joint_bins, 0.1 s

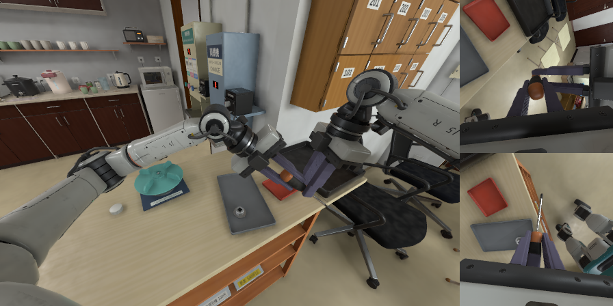R joints 92 18 -73 75 -84 101 128, 505 -46 220, -7 18 -98, -93 -36 0, 26. L joints 70 38 -58 111 -96 63 88, 491 -10 244, 28 -72 -64, 23 -60 77, 28. Torso joints 364. Base. Camera 152 34 532, 77 32 -56, 38 -92 0

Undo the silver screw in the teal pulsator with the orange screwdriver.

128 128 128 128 128 128 128 0 128 128 128 128 128 128 128 37 128 128 128 128
